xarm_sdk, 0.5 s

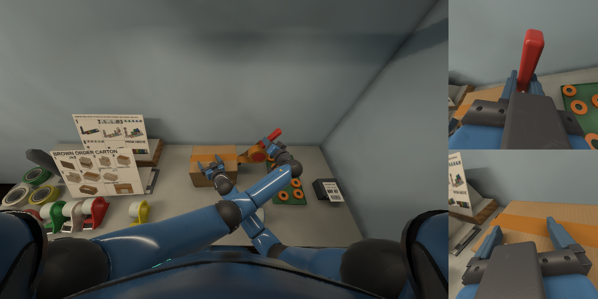R 567 90 210, 85 44 -29, 45 -89 0, 94. L 613 -223 320, 93 21 -32, 0 -83 -55, 27. Base. Head 0 52. Camera 103 -1 904, 62 0 -79, 0 -100 0
right.set_servo_cartesian([567.2, 89.9, 210.0, -179.6, -72.9, 26.7])
right.set_gripper_position(850)
left.set_servo_cartesian([613.5, -223.2, 320.3, -119.8, -50.5, -53.5])
left.set_gripper_position(242)
base.move(0.0, 0.0, 0.0)
head.move(0.0, 52.1)

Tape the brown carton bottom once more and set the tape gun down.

right.set_servo_cartesian([566.9, 88.4, 198.3, -179.4, -71.0, 26.3])
left.set_servo_cartesian([615.3, -214.5, 297.7, -114.6, -45.6, -57.4])
left.set_gripper_position(0)
base.move(0.0, 0.1, 0.0)
